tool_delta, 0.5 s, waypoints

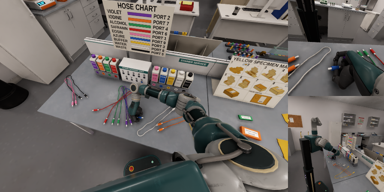R -32 693 273, 36 89 -27, -64 2 -77, 0, tips 16 36 105, 26 56 106, 6 44 70, -10 40 62, -21 39 56. Base. Head -15 56. Camera 1513, 0 83 56, 100 0 0

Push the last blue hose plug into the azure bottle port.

R521499458500500499500t503505497i494495499m500500494r500501494l500502496 B500500500
